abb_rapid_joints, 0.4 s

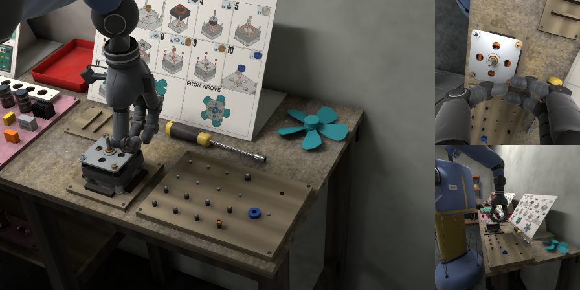R joints 112 19 -112 112 -70 15 115, 667 14 64, -1 -1 -100, 40 92 -1, 0, tips 0 -12 159, 15 13 161, -15 5 157. Torso joints 574. Camera 787 -917 766, 2 79 -62, 99 -9 -7
MoveAbsJ [112.3,18.7,-111.6,111.9,-69.6,14.5,115.2], vmax, fine, tool0;
g_MoveTo 0.0;
Set_thumb [0.0,-11.8,158.9];
Set_index [15.2,13.1,161.3];
Set_middle [-15.2,4.8,157.0];
Set_torso [574.4];

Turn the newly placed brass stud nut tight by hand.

MoveAbsJ [110.4,19.5,-109.2,111.9,-72.2,13.5,146.4], vmax, fine, tool0;
Set_thumb [0.0,-5.8,154.6];
Set_index [15.2,5.0,156.5];
Set_middle [-15.2,4.6,157.0];
